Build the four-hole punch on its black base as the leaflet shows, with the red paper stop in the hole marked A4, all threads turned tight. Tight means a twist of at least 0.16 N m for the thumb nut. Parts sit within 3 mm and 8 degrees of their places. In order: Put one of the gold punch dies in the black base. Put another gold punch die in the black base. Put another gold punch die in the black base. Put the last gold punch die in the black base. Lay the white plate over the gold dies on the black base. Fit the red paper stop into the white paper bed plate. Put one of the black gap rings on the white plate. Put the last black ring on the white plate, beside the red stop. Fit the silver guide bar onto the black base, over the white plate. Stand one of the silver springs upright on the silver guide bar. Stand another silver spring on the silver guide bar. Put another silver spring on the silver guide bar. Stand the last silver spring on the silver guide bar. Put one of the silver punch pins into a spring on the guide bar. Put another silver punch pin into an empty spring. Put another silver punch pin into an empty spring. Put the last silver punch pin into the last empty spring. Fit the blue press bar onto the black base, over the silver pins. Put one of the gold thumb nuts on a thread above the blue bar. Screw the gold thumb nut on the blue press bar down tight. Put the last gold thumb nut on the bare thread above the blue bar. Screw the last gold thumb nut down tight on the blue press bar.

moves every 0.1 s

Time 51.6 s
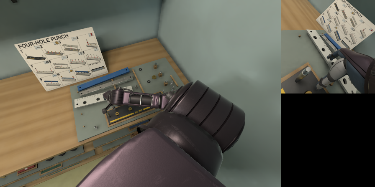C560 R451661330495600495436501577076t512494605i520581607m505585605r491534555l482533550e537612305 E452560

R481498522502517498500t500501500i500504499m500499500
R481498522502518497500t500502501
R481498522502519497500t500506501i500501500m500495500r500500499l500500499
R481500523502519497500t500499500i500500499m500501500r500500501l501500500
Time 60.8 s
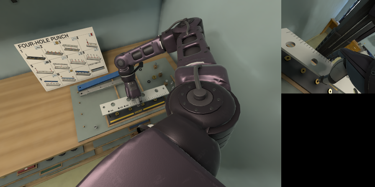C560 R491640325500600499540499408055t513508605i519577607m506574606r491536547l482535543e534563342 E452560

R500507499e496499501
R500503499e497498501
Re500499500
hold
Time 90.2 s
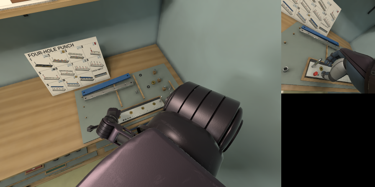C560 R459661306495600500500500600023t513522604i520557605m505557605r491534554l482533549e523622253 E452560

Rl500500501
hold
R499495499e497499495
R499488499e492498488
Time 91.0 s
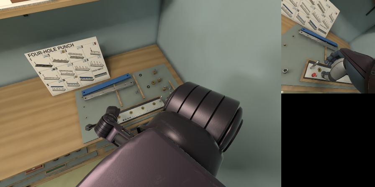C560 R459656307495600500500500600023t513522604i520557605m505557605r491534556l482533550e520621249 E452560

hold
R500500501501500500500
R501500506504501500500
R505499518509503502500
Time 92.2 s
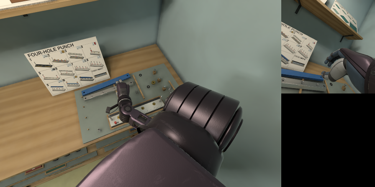C560 R465643347465571561500435576023t513522604i520557605m505557605r491534556l482533550e539621268 E452560

R498486529517464503500e537485543
R502500521508462496500e536481544
R511513517498463488500e535477544
R523523516490468481500e531473543
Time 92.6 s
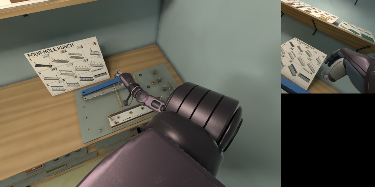C560 R464640356440562551471424559023t513522604i520557605m505557605r491534556l482533550e552615285 E452560

R537529519484476475500e528470541
R548528522481485471500e524469538
R558526527480495468500e520470534
R562518528482502469500e516472529
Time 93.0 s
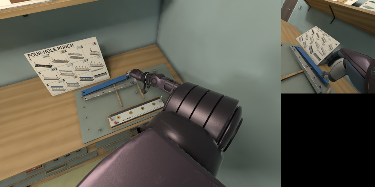C560 R480652363456588518432454557023t513522604i520557605m505557605r491534556l482533550e561603299 E452560

R560510528485507472500e513474525
R554503525489510476500e510477521
R543498520493510481500
R531496514495508486500
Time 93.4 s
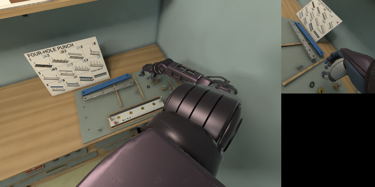C560 R504656373490599503429491569023t513522604i520557605m505557605r491534556l482533550e566594307 E452560

R517497507497505492500
hold
R500500500
hold
hold
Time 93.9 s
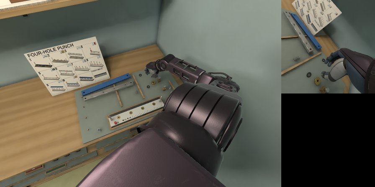C560 R511655376500600500433500574023t513522604i520557605m505557605r491534556l482533550e566592309 E452560

hold
hold
R498499499
hold
R498499499
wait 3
Rt500498501i500503501m500499500
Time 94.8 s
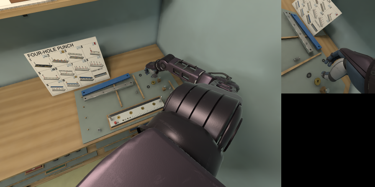C560 R510655376500600500432500574023t513522604i520557606m505557605r491534556l482533550e566593309 E452560

Rt500490502i499512502m499490493
Rt500479502i497523501m499482479
Rt500473499i495526498m500483467
Rt500477497i495520496m501490468
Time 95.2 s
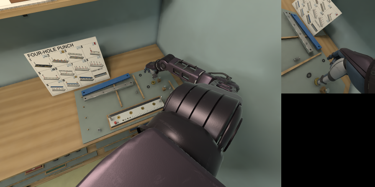C560 R510655376500600500432500574049t512499606i516582606m504538578r491534556l482533550e566593309 E452560

Ri495510497m501498481
Rm501499491
Rm500500496
Rt500502501i500498501
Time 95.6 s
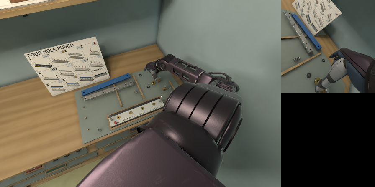C560 R510655376500600500432500574061t512489603i512589604m505537563r491534556l482533550e566593309 E452560

R498501501500501500500t500509500i500491499
R496503504500504500500t500511496i500489496
R493505508500507500500t500512494i500487490
R492506511500509499500i501489488
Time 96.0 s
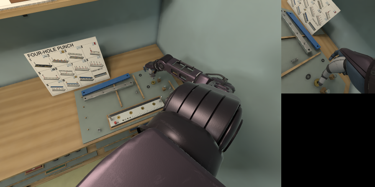C560 R509656378500600500437500578036t514506603i513573598m505537563r491534556l482533550e564595309 E452560

R491507513500511500500i501490491
R491507513501511500500i501490496
R491508512501511500500t499495490i500495499
R492507512501511499500t499500488i500495500
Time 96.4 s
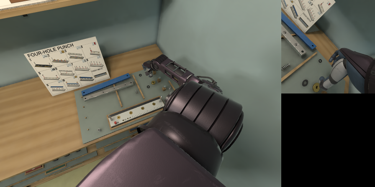C560 R506659383500600500449500586032t513506598i513563592m505537563r491534556l482533550e556600310 E452560

R492508512500512499500t500509491
R491507513500511500500t501510494
R491507513500511500500t501507498
R491507513500511500500t500499500i501497499m500500499r500500499
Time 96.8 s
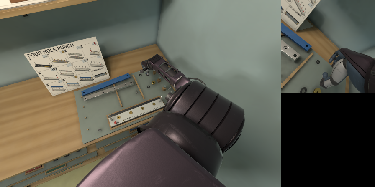C560 R503662388500600499463500593021t514515591i514561592m505537563r491534556l482533550e548604311 E452560

R491507512501511500500t500501500i500500499
R492507512501511499500t500503499i500501500
R492507512501511499500t500500499i500501500
R492507513500511500500t500502499i500497500l500500499
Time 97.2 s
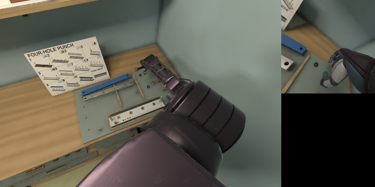C560 R500666394500600500477500597020t513516590i514561591m505537562r491534555l482533550e538606313 E452560

R492507513500511500500i500500501m500500501r500500501l501500500
R492507513500511500500t500503500i500498500m500499500r501500500
R492507513501511499500t501501500i500502500r500500501
R492507511501511499500
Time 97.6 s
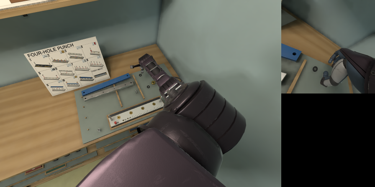C560 R497669399500600500492500600017t514518590i514560591m505536562r492534556l483533550e528606317 E452560

R493505509501509500500
R494503506500506500500
R497501503500503500500
hold
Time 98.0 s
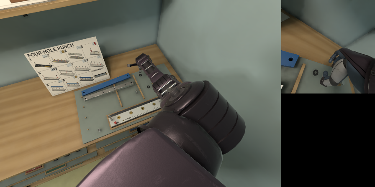C560 R495670401500600500499500600018t514518590i514561591m505536562r492534556l483533550e521604319 E452560

hold
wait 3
R501499499
hold
hold
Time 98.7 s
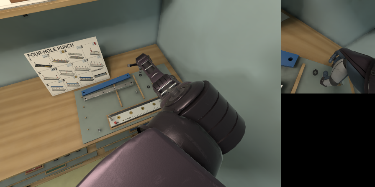C560 R495670401500600500499500600018t514518590i514561591m505536562r492534556l483533550e521604319 E452560

hold
R500500499
R500506499e499505501
R499514499e499514501
R499523499e498522501
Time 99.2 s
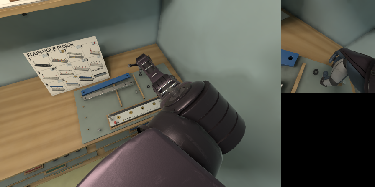C560 R495671402500600500499500600018t514518590i514561591m505536562r492534556l483533550e521604319 E452560

R499527499e497524501
R500528499e497523501
R500525499e499522501
R500520499e502523500
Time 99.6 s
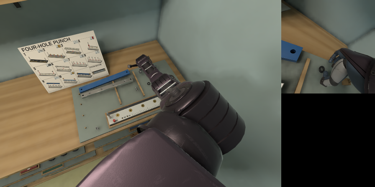C560 R495672401500600499499501600018t514518590i514561591m505536562r492534556l483533550e520604320 E452560

R500511499e504520499
Rm500501501e503511499
hold
hold
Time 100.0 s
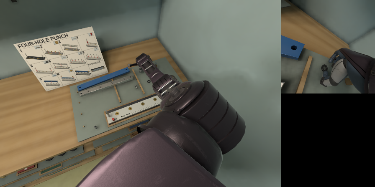C560 R495670401500600500499500600018t514518590i514561591m505537563r492534556l483533550e521604319 E452560

hold
hold
hold
R499502500
R499504500
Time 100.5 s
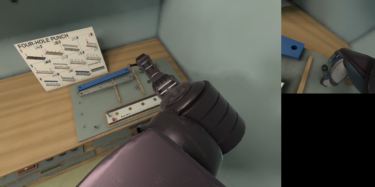C560 R495671402500600500499500600018t514518590i514561591m505537563r492534556l483533550e521604319 E452560

R499505500
R500505500
R499505500
R500506499
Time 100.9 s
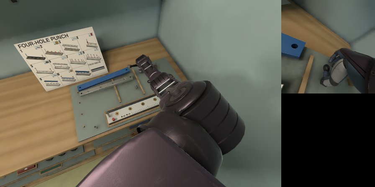C560 R495673402500600500499500600018t514518590i514561591m505537563r492534556l483533550e518603321 E452560

R500505498
R500504499
R500503499
R500504499
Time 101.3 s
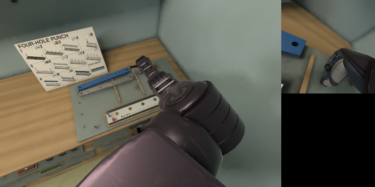C560 R495675402500600500499500600018t514518590i514560590m505537563r492534556l483533550e517603322 E452560

R500499499
Rt499500501
Ri499501502
hold
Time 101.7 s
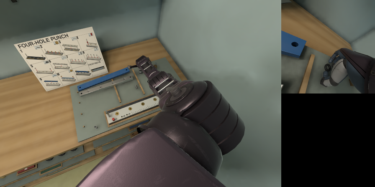C560 R495675402500600500499500600018t514518591i514560591m505537563r492534556l483533550e517603321 E452560

hold
hold
Rt501502500i500498501
Rt501505500i501495500
Ri501495500
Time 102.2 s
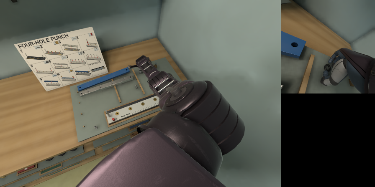C560 R495674402500600500499500600014t514521591i514558592m505537563r492534556l483533550e517603321 E452560

Ri501494500
Rt500502500i500495500
Rt500502500i500495500
Rt500497500i501495500
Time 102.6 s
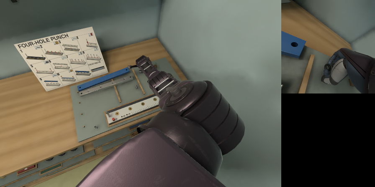C560 R495674402500600500499500600010t514523591i515554592m505537563r492534556l483533550e517602321 E452560

Rt500499499i500498499m500500499r500500499
Rt500503498i501496498m500500497r500500498l500500498
Ri500498498r500500497
R499500498t500505499i500497499m500500497
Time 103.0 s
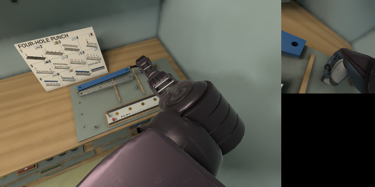C560 R495675402500600500499500600010t514523590i515553591m505537560r492534554l482533548e517603321 E452560

Rm500500497r500500498l501500498
Ri501495499r500500498
Rm500500497r500500498l500500498
R500499499
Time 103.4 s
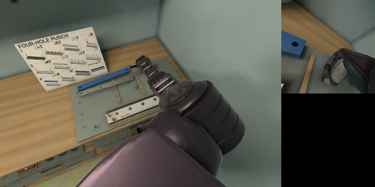C560 R495675402500600500499500600009t514523591i515553592m505537557r492533552l483533546e517603321 E452560

R500496499m500500498r500500498l500501498
R500492499
R499489499
R500488498
